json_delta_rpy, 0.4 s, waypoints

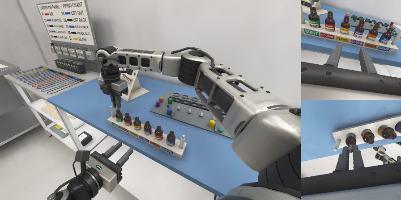R 554 -174 113, 0 0 -100, -91 -42 0, 11. L 384 -123 45, 43 -88 -17, -90 -44 0, 41. Base. Camera 113 -50 424, 69 -47 -55, -57 -82 0

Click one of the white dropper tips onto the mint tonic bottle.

{"right": {"position": {"x": 0.0, "y": 0.0, "z": -18.0}, "grip": 0.00}, "left": {"position": {"x": 0.0, "y": 0.0, "z": -0.1}}}
